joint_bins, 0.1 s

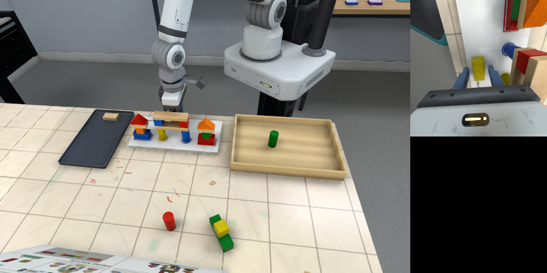R joints -1 32 123 -1 26 55, 495 8 37, 0 0 -100, 80 60 -1, 45. Torso joints 437. Base. Camera 847 527 566, -47 -53 -71, -72 70 -4

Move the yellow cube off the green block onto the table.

128 124 128 128 132 128 104 128 128 128 128
